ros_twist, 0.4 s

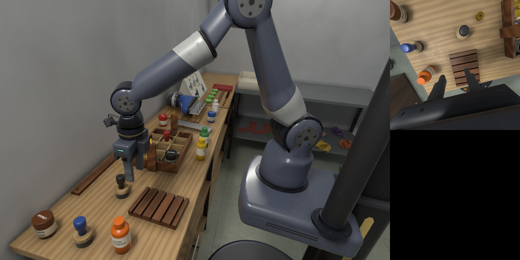R 469 216 165, 0 -1 -100, 12 -99 1, 46. Base. Camera 146 635 564, 29 -84 -45, -93 -35 5

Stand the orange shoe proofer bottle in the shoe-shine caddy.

twist: {linear: {x: -0.056, y: 0.209, z: -0.029}, angular: {x: 0.00, y: 0.00, z: 0.00}}
gripper: {position: 0.046}
cmd_vel: {linear: {x: 0.000, y: 0.000}, angular: {z: 0.000}}
